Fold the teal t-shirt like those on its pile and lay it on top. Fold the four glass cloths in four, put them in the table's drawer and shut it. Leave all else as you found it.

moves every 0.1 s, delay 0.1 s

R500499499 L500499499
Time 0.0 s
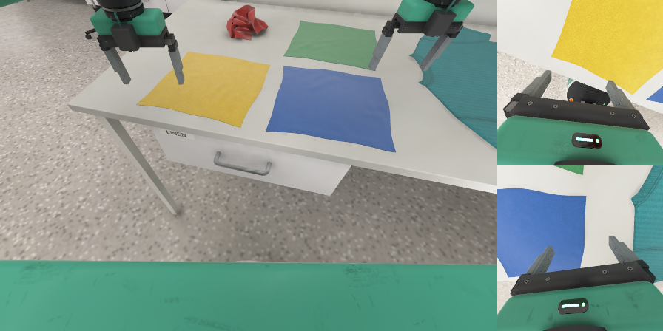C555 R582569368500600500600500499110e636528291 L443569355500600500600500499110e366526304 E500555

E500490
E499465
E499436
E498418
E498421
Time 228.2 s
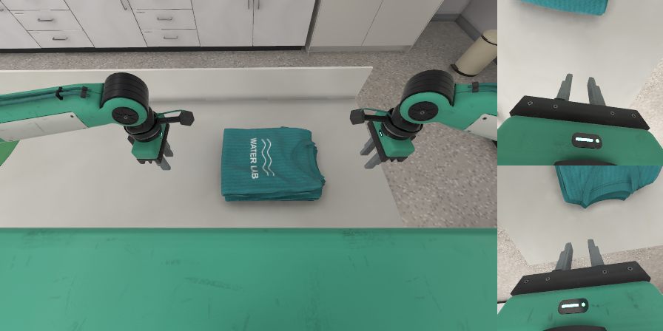C560 R574621323500600500499500600031e652558271 L441622322501600501500501400031e352566295 E500560

hold
hold
hold
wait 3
B500502500
B499506500
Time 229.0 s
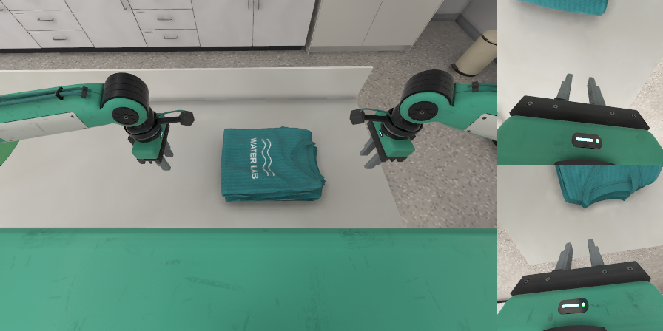C560 R574621323500600500499500600031e652558271 L441622322501600500501500400031e352566295 E500560

B498510500
B497513500
B497517500
B496521500
B495525500
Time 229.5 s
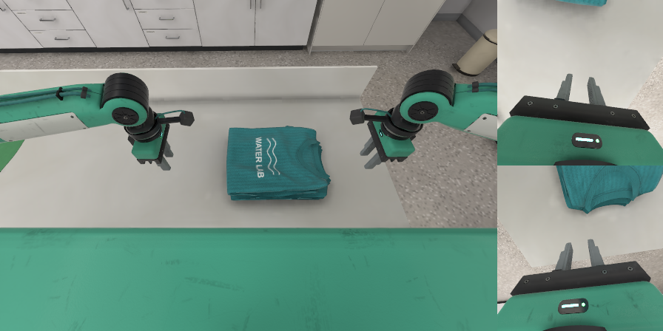C560 R574621323500600500499500600031e651558271 L441622322500600500501500400031e351566295 E500560

B495528500
B494532499
B493536499
B493540500
B492542500
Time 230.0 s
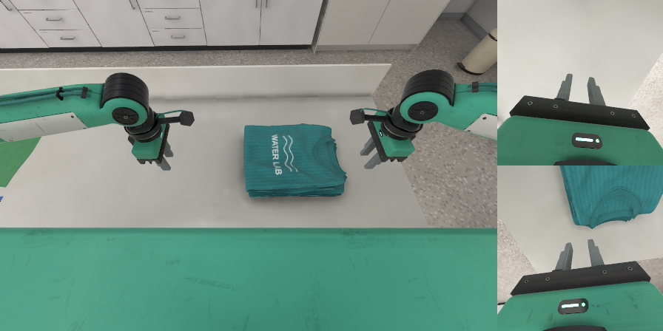C560 R574621323500600500499500600031e651558271 L441622322500600500501500400031e351566294 E500560

B491545500
B491549500
B491552500
B490554499
B489557499
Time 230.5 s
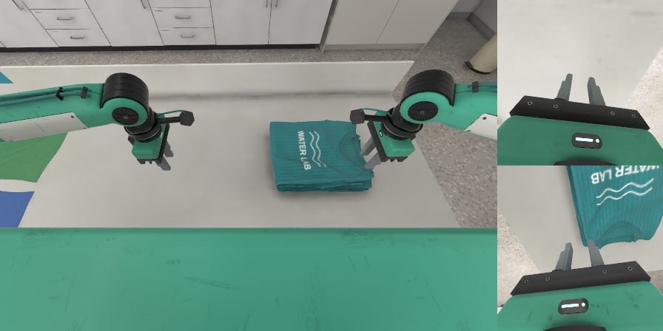C560 R574621323500600500499500600031e648558271 L441622322500600500501500400031e348566294 E500560

B489559500
B489561500
B488563500
B488565500
B488567499
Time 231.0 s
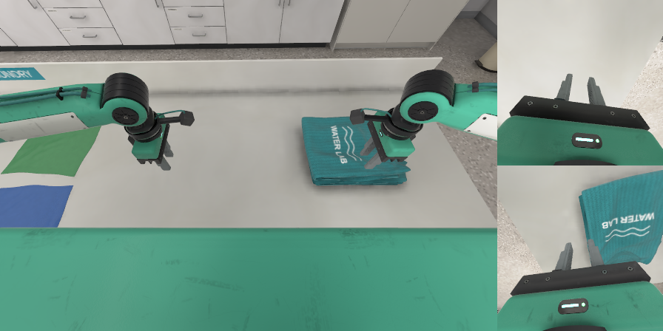C560 R574621323500600500499500600031e651558271 L441622322500600500501500400031e351566295 E500560

B487568499
B487570500
B487571500
B486572499
B486572499
